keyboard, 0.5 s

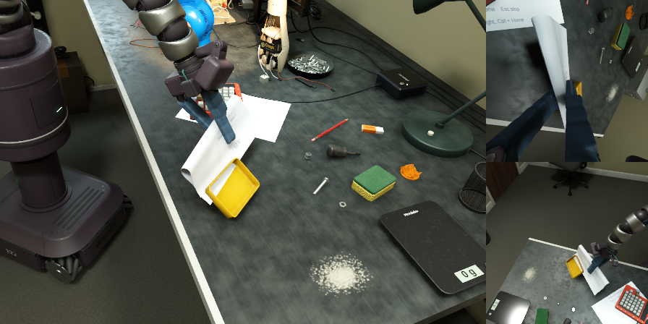R 14 614 811, 48 86 -18, 80 -51 -31, 2. Camera 713, 5 65 76, 100 -8 0

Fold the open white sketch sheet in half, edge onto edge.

> d13 r8 s7 k6 e1 l16 x2
